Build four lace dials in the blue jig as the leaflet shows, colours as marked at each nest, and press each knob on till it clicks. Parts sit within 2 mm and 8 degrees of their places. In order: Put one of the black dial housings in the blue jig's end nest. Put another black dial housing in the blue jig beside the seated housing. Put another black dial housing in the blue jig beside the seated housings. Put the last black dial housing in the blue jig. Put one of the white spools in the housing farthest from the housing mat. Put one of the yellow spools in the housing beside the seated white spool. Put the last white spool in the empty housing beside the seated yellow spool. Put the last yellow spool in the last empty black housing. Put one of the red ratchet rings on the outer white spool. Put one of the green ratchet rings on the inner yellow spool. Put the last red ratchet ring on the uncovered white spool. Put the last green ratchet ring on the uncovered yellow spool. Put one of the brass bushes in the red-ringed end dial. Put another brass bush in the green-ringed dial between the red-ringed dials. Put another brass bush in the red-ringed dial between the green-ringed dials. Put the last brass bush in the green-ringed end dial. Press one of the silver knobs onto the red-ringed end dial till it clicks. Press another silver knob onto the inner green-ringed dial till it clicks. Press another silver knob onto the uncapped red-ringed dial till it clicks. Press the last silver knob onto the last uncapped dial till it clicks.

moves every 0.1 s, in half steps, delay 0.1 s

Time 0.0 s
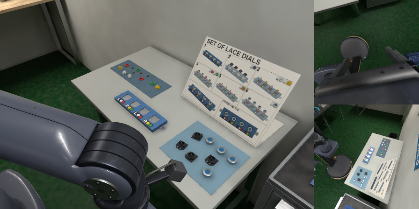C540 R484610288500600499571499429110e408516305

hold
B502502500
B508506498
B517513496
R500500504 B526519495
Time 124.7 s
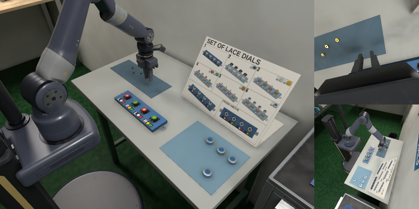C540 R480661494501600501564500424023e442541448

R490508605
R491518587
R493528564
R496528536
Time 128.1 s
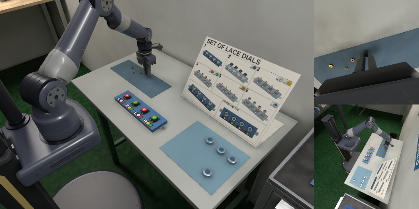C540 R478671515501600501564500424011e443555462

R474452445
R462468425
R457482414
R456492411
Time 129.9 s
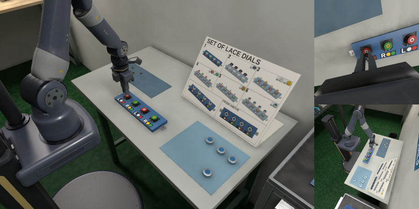C540 R453663467500600501565501424011e431528437

hold
hold
R501500498
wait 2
R501504498
R501510498
R502514501
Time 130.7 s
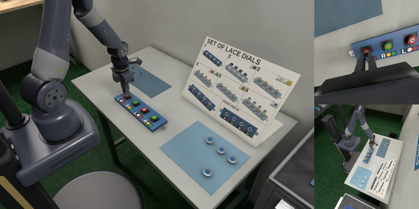C540 R454664467500600501565501424011e432528438

R502512501
R501508498
R499506498
R499504498
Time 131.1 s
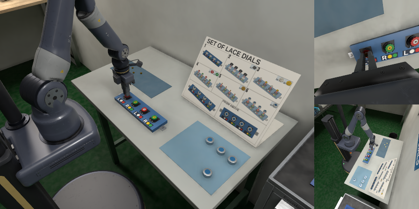C540 R454667467500600501565501424011e433530440

R501502498
R501502498
hold
hold
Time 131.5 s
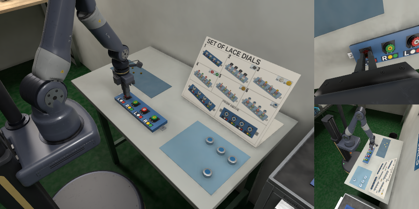C540 R454668467500600501565501424011e434531440

hold
hold
R500500500500500500512
hold
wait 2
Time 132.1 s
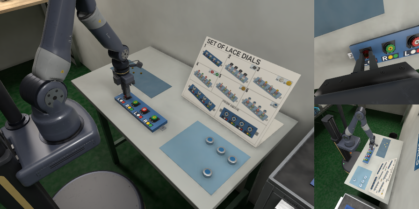C540 R454668467500600501565501424023e434531440

hold
hold
R500482500
R501466504
R507466529
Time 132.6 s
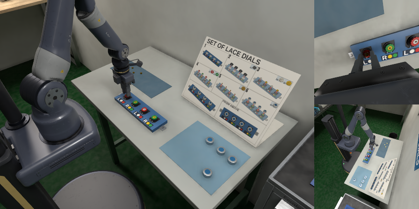C540 R454664468500600501565501424023e432529438

R514476556
R520486578
R523494591
R523498596
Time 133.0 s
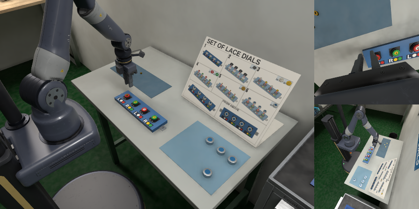C540 R457661481500600501565500424023e431530441

R525498598
R523498596
R523500596
R523504596
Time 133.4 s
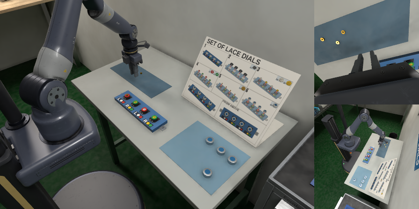C540 R463661502500600500564500424023e433538451

R523510591
R519520576
R516528556
R509526529
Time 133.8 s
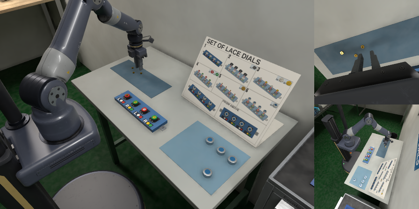C540 R468665522500600500564500423023e436553464

R503520511
R499510502
hold
hold
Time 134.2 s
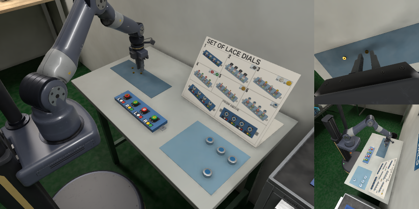C540 R468669524500600501564500423023e437555466

hold
hold
hold
R501496496
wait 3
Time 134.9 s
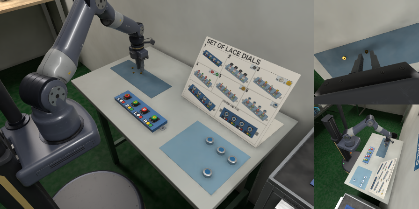C540 R468668524500600501564500423023e437555465

R499510498
R499520498
R499522498
R501518498
R501514498
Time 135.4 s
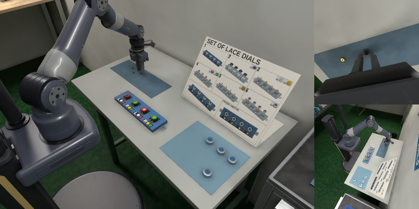C540 R468672524500600501564500424023e438557466

R499508498
R499502498
hold
R501498498500500500486
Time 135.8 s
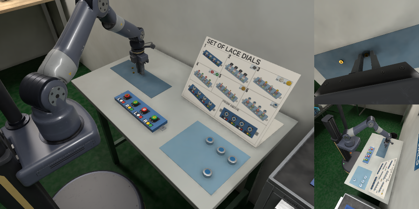C540 R468674524500600501564500424023e438559467

hold
hold
hold
hold
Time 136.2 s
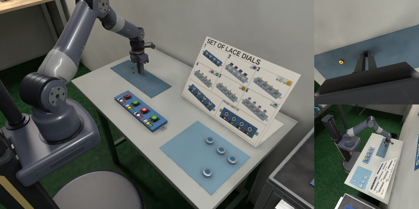C540 R468674524500600501564500424011e438559467

hold
R499480498
R499460496
R499446481
R499444460
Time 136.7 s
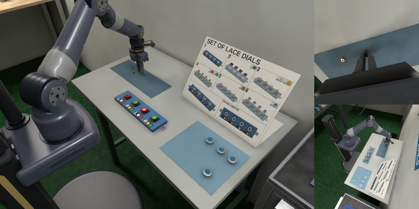C540 R468670523500600501564500424011e437556466

R498454431
R496468408
R495486397
R496494395
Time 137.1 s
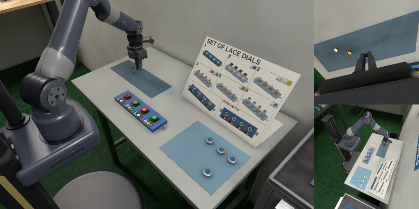C540 R467660507501600501565501424011e436541453

R497498391
R496498393
R496500393
R496500395
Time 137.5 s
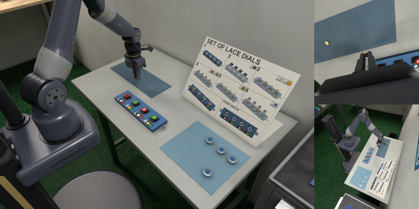C540 R466660487500600501565501424011e436534445

R496500393
R496502395
R495504412
R497508427
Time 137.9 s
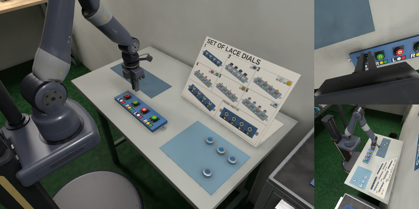C540 R465661462500600501565501424011e436527431

R498512454
R499512475
R499508489
hold
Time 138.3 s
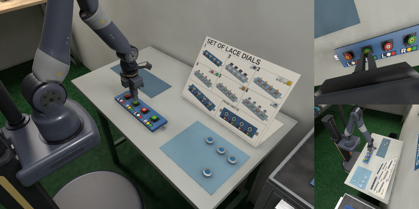C540 R465663454500600501565501424011e438527430

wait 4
R500500500
hold
hold
hold
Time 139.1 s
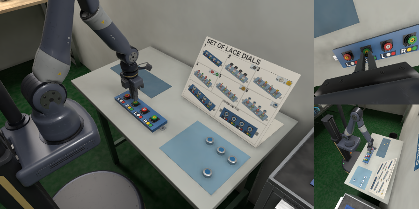C540 R465663453500600501565500424011e438527430

R501506498
R501512498
R500512500
R500510500
R501510498
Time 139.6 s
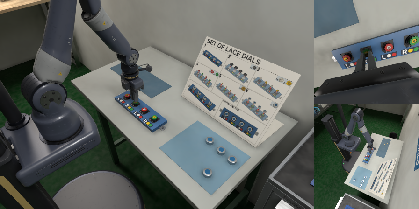C540 R465665453500600501565500424011e440529431

R501506498
R501504498
hold
R500502500
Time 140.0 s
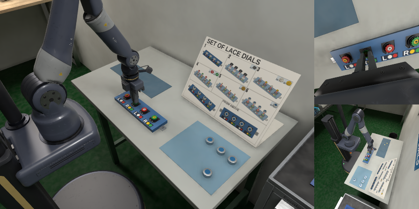C540 R465667453500600501565500424011e441530432

hold
hold
hold
R501500498
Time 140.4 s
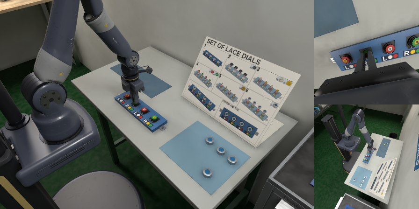C540 R465667453500600501565500424011e441530432

R501502498501500498512
hold
R500500500500500500500
hold
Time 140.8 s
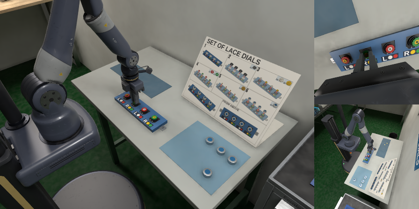C540 R465668453501600501565500424020e441530432

hold
hold
R498482499
R498466506
R495464532
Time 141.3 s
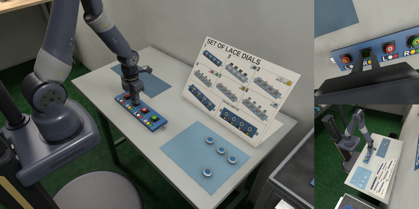C540 R465665454501600501565500424023e439528431

R491476562
R489486586
R489494599
R488498603
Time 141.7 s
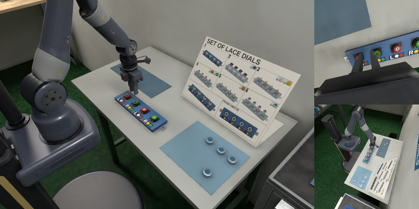C540 R463661469501600500565500424023e434529437

R488500605
R486500602
R488498605
R487498606
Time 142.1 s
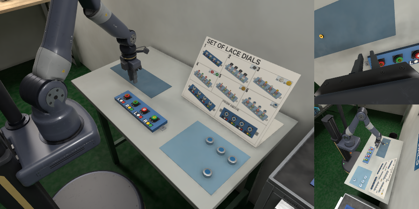C540 R461661489501600500564500424023e433534446

R488500603
R488504603
R487508600
R490518582
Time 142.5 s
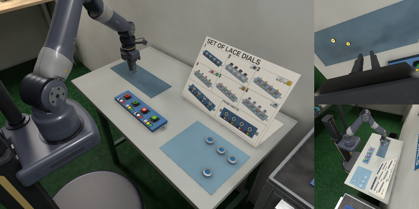C540 R459661512501600500564500423023e431543458

R494528559
R497528532
R499522512
R499510502
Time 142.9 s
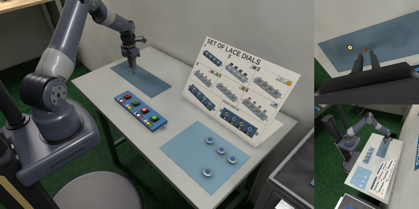C540 R457667526501600500564500423023e431553466

hold
hold
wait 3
R501496496
hold
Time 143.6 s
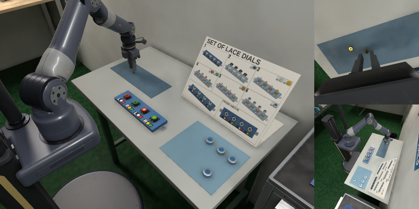C540 R457668527501600501564500424023e431554467

R499498496
hold
hold
R501508498
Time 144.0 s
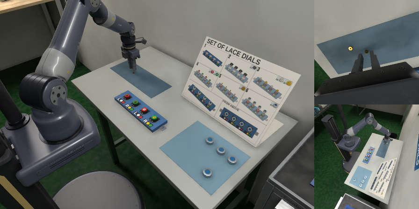C540 R457668526501600501564500424023e431554467

R501518498
R501522498
R499522498
R499516498
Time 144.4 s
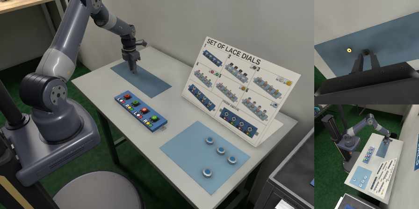C540 R457673526501600501564500424023e432556469

R501508498
hold
hold
R499498496500500500486
